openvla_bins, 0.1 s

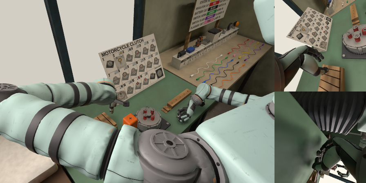R 215 136 942, -79 40 47, -16 60 -78, 16, tips 14 20 90, 14 59 92, 5 36 62. L -107 71 766, -6 76 65, -1 65 -76, 28, tips 13 -19 104, 20 -59 106, 6 -59 105. Base. Camera 709, 6 -76 -65

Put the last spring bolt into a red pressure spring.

128 128 128 128 128 128 27 128 128 128 128 128 128 128 128 128 128 128 128 128 128 128 88 128 128 128 128 128 128 128 128 128 128 128 128
